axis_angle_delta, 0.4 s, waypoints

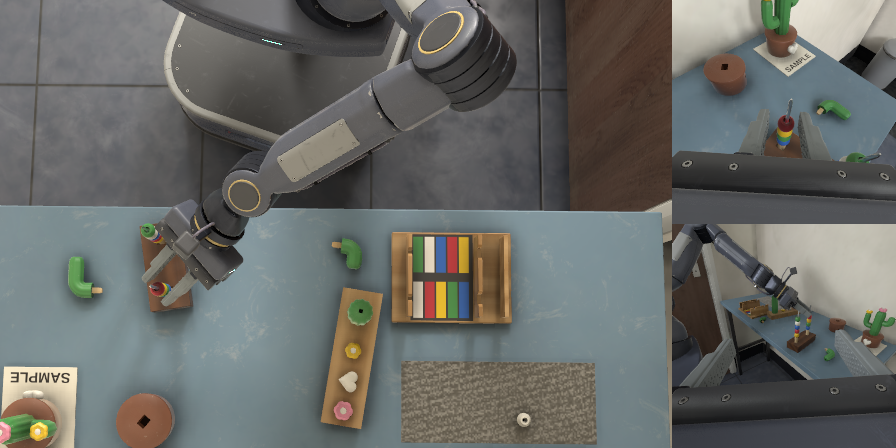R 357 -316 277, 34 93 -11, 94 -33 11, 110. L 602 63 132, 71 -41 -57, -49 -87 0, 31. Base. Camera 604 321 1434, -12 -5 -99, -33 94 0

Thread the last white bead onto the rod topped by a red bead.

right position: -0.1 0.0 0.0; rotation: -0.35 -0.93 -0.08 0.1
left position: -2.2 12.3 4.3; rotation: 0.03 0.07 1.00 10.1
base: 0.0 0.0 0.0
